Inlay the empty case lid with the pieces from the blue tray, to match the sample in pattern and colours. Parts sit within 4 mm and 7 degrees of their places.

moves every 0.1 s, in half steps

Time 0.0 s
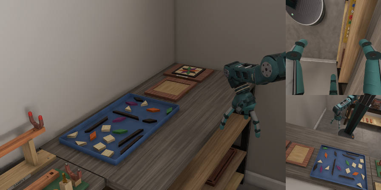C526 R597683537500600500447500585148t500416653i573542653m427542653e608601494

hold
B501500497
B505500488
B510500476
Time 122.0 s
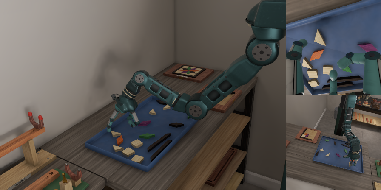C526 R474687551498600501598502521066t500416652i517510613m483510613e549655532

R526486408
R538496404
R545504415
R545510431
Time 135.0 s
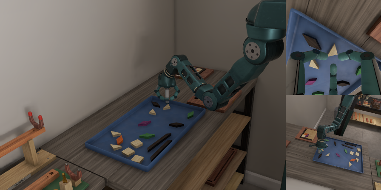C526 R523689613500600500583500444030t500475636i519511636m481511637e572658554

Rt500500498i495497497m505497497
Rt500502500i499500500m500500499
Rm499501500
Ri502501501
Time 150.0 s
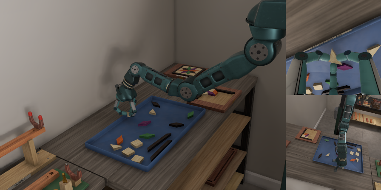C526 R476690586505600501600494503020t500482636i516509636m484509636e544642548

R575500606501504496500
R582500602501502496500t500501499i499499499m501499499
R586500599501502496500m501499499
R590502593501504496500m501499499
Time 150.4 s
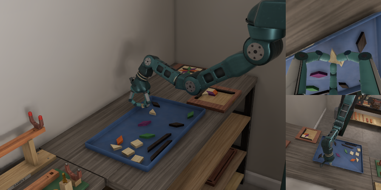C526 R494690608508600502600492501020t500482636i516509636m484509636e551641559

R593502588499504496500i499499500m501499500
R600502584i499499500m501499500
R604500581499502498500i499499500m501498500
R606500576i499498499m501498499
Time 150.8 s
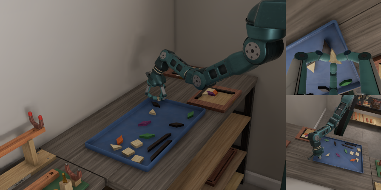C526 R515690625510600501600490499020t500482636i516509636m484509637e561640569

R609500569499504498500i499498499m501499499
R613500564498504501500i499498499m501499499
R616500559i499498499m501499499
R619500554499502502500i499498499m501498499
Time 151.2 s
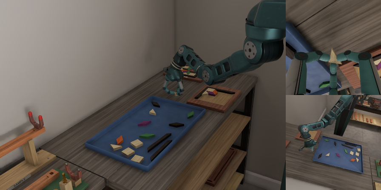C526 R540690639509600499600491497020t500482636i516509636m484509637e574639576

R621502547i499498499m501498499
R623500540499502502500
R626500535501502504500
R628500528501502504500
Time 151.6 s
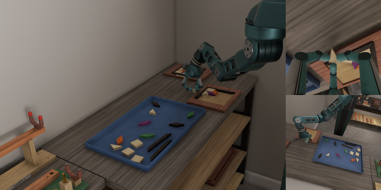C526 R566691647506600499600494496020t500482636i516509636m484509637e588638581

R627502523499502504500
R617500517500502506500
R605500510502502506500
R586502503501502504500
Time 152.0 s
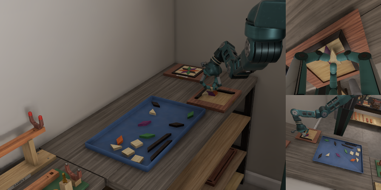C526 R588691650502600499600498494020t500482636i516509636m484509637e602636583

R568504500501502502500
R545506498501502502500
R525508499
R510508499
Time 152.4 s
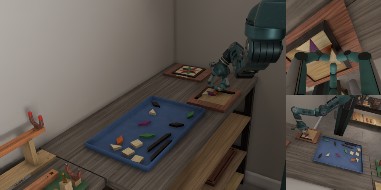C526 R599692650500600500600500493020t500482636i516509636m484509637e609636583

hold
hold
hold
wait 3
R498504501507502502500
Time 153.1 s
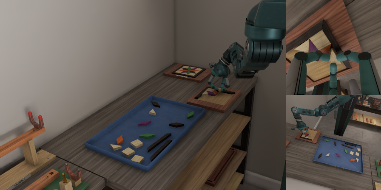C526 R599693650500600500600500493020t500482636i516509636m484509637e609636583

R498506501512504505500
R499506498509504504500
R499506498
R500508500
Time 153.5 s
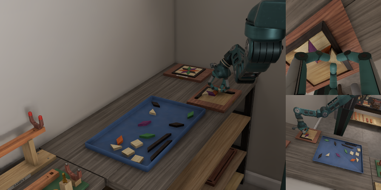C526 R599694650498600506600502491020t500482636i516509636m484509637e609641579

R498510501
R497508503
R495506505
R495502505
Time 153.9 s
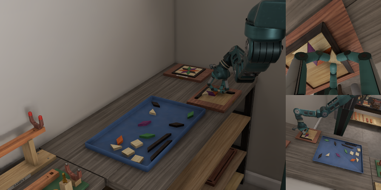C526 R598696650498600506600502491020t500482636i516509636m484509637e609640580

R497502503
hold
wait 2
Rt500501500i499499499m501499499
R500500500t500500501i499500500m501500500
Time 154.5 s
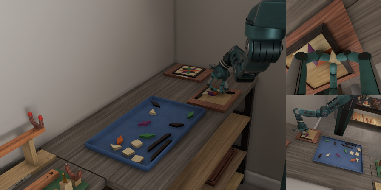C526 R598696651498600506600502491020t500482636i516509636m484509637e609640580

Rt500499500i501501500m499501500
Rt500498500i502501500m498501500
Rt500497500i503502500m497502500
Rt500496500i503502500m497502500
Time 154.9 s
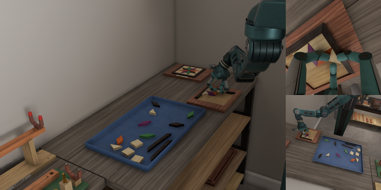C526 R598696651498600506600502491023t500480636i517510636m483510637e609640580

Rt500491500i507504500m493504500
Rt500490501
Rt500495501m496502500
hold
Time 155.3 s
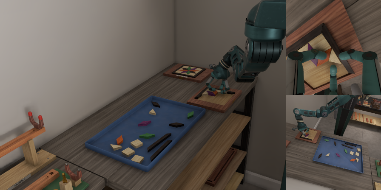C526 R598696651498600506600502491037t500472636i523513636m477513637e609640580

hold
hold
R500498500
R500496500
R496490499t500501500
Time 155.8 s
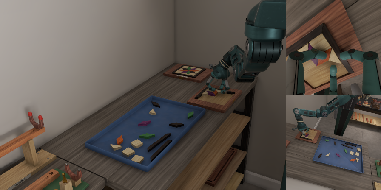C526 R598695651498600506600502491039t500472637i524514636m477513637e609640580

R487482499502498499500
R472482495502496499500
R452486491504492499500
R431490482504490499500
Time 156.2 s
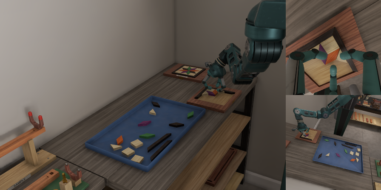C526 R590692650499600508600502495038t500473637i524514636m477513637e605641579

R415492472502488499500
R404492460502486501500
R396494448502486501500
R395496438500484500500
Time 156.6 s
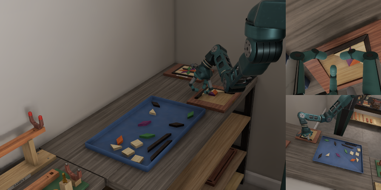C526 R572690642498600510600502504038t500473637i524514636m477513637e596648573

R399496429500484500500
R404498423500484500500
R409500413498484501500
R418500409498484501500
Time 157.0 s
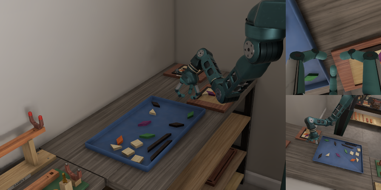C526 R551690626497600509599501516038t500473637i524514636m477513637e586656564

R427500402498484501500
R434502396496484501500
R442504390496484499500
R452504387496484499500
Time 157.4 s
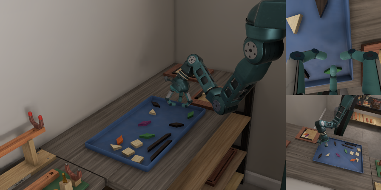C526 R536690601497600507596501529038t500473637i524514636m477513637e581663551

R462506386494486500500
R473506389493486498500
R482506399493486496500
R491508415493488498500
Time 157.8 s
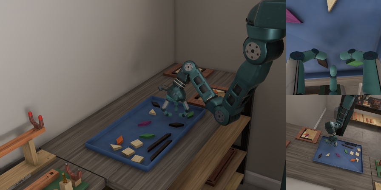C526 R531691580498600504593501537038t500473637i524514636m477513637e581668539

R498508432495492497500
R500508448495494497500
R502506464495496497500
R502504479
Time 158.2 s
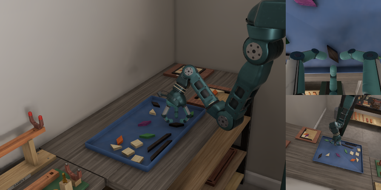C526 R530693568500600500591500542038t500473637i524514636m477513637e583670533

hold
hold
hold
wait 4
R501514502
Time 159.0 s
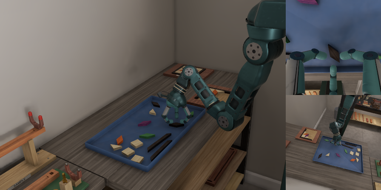C526 R531693568500600500591500542038t500473637i524514636m477513637e583670532

R501526502
R501526502
R500516500
R500510500
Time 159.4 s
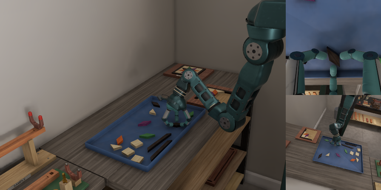C526 R531698568500600500591500542038t500473637i524514636m477513637e584671531

hold
R500502500
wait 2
Rt500505500i496498500m504498500
hold
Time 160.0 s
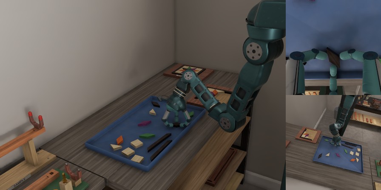C526 R530698568500600500591500542038t500473637i524514636m477513636e584671531

Ri496498500m504497500
Rt500503500i496498500m504498500
Rt500499499i498499499m502499499
Rt500500499m502499498
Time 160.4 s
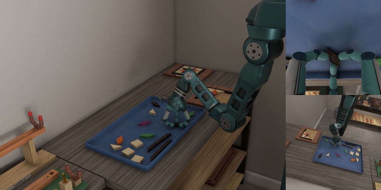C526 R531698568500600500591500542030t500477637i521512637m480511637e584671531

R500502500
hold
R500498500
R500486500
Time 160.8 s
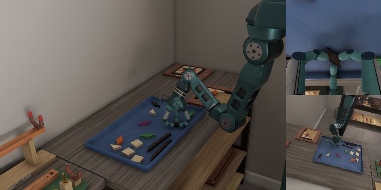C526 R531698568500600500591500542030t500477636i521512636m481511636e584671531

R500474500
R500462500
R501458502
R497472513506498500500
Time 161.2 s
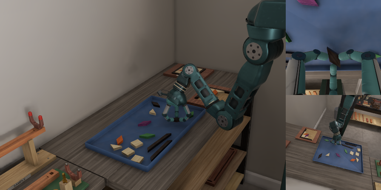C526 R531690568500600501591500542030t500477636i521512636m481511636e582670533

R495488528513494503500
R494494545521486507500
R493494562529482508500
R491490579538476508500
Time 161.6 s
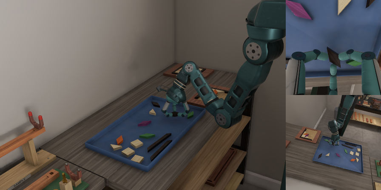C526 R529689580494598518586496551030t500477636i521512636m481511636e581669535

R489484594545472506500i499498499
R490478607554466506500i499498499
R492472612559460502500i499498499
R495464616564456499500i499498499m501499500
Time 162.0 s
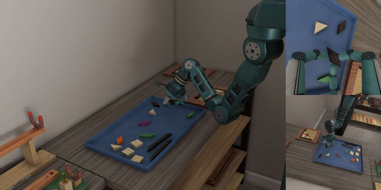C526 R527683603482584551570475566030t500477636i521512636m481511636e581667540

R496458613567452494500i499498499
R501456606567450487500i499498499
R501454599568448483500i499498499
R503456586564448478500i499498499
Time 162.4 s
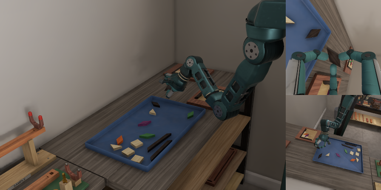C526 R527673626465555576541436565030t500477636i521512636m481511636e581666545

R505456576563446472500i499498499
R508464564559446467500i499498499
R509472556556446462500i499498499
R512482544553446458500i499498499
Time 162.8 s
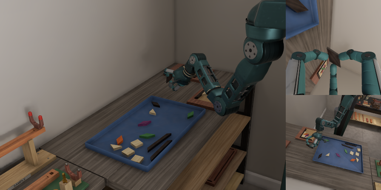C526 R528666639448536577504410544030t500477636i521512636m481511636e583663550

R516490535548446455500i499498499m500499499
R523500529542444451500i499498499m500499499
R527510524539444447500i499498499m500499499
R536520517534444445500i499498499
